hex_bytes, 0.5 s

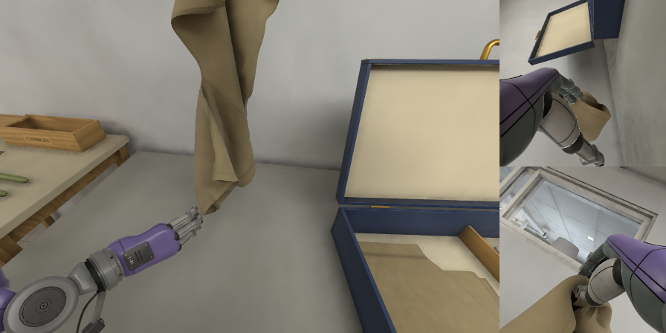R -49 -112 436, -17 57 80, -12 -82 56, 3, tips 16 41 123, 21 60 124, 4 59 125, -13 56 122. L -165 383 294, 2 44 90, -95 28 -12, 90, tips 15 6 124, 21 -99 125, 4 -99 125, -13 -100 122. Base. Head 3 36. Camera 535, 0 59 81, 100 0 0

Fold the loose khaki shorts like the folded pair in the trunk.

7FF8457D5800800800FFF80080080080080080080080080080080080092D6759178895E9AA710E800800800800800800800800800800800800800800800800800
